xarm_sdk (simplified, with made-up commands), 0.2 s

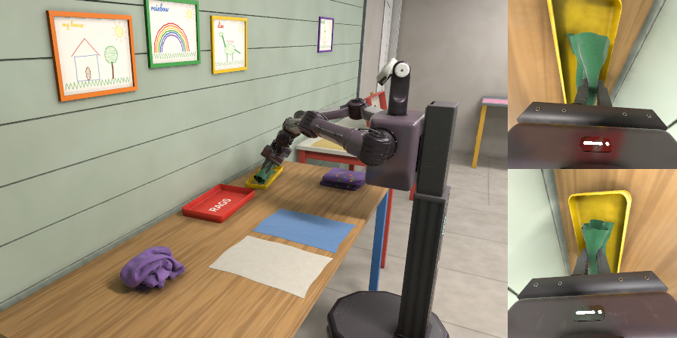R 713 -207 845, 44 26 -86, -85 -19 -49, 15. L 691 -95 843, 51 -5 -86, 85 19 49, 15. Base. Camera -280 1641 1486, 49 -82 -31, -86 -51 0
right.set_servo_cartesian([713.4, -207.3, 844.6, -150.2, 7.9, -72.7])
right.set_gripper_position(118)
left.set_servo_cartesian([690.7, -95.1, 843.5, 150.4, 7.9, 98.0])
left.set_gripper_position(120)
base.move(0.0, 0.0, 0.0)

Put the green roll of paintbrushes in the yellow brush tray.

right.set_servo_cartesian([732.1, -203.1, 833.0, -147.5, 7.5, -72.4])
right.set_gripper_position(103)
left.set_servo_cartesian([708.2, -90.5, 832.0, 147.3, 7.7, 98.1])
left.set_gripper_position(107)
